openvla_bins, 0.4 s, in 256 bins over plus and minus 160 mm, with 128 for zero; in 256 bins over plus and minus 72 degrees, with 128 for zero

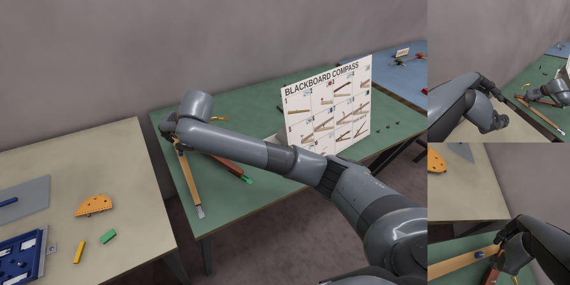R -117 -8 653, 11 48 87, -88 -35 31, 25, tips 16 26 124, 25 67 125, 6 68 125, -13 40 66. L -388 -128 265, 50 60 63, -4 74 -67, 15, tips 17 -24 124, 25 -68 125, 6 -44 75, -13 -40 67. Base. Head -13 48. Camera 571, 0 -67 -74

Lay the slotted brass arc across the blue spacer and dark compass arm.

145 125 111 120 127 135 66 128 128 128 128 128 128 128 128 128 128 128 128 128 128 128 128 128 128 40 128 128 128 128 128 128 128 128 128 128 128 128 128 128 128 128 128
